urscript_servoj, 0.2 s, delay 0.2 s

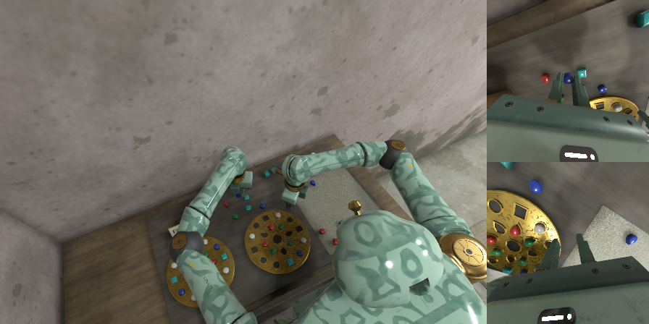R joints 104 23 -90 102 123 -108 73, 497 -58 66, 0 1 -100, 65 -76 -1, 33. L joints 97 18 -79 73 119 -117 63, 615 99 62, 1 0 -100, -49 -87 -1, 18. Torso joints 191. Base. Camera 130 231 928, 57 -19 -80, -40 -91 -6
servoj([1.8068, 0.4070, -1.5676, 1.7885, 2.1451, -1.8868, 1.2739]) # right
rq_move(179) # right
servoj([1.7007, 0.3201, -1.3875, 1.2767, 2.0714, -2.0384, 1.1016]) # left
rq_move(213) # left
set_torso([0.191])
set_base([0.000, 0.000, 0.0000])

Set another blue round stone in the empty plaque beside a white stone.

servoj([1.7738, 0.5450, -1.5133, 1.6328, 2.1370, -1.9265, 1.0592]) # right
servoj([1.7246, 0.4053, -1.4322, 1.5302, 2.1337, -2.0378, 1.2780]) # left
rq_move(255) # left
set_torso([0.190])
set_base([0.000, 0.000, -0.0002])
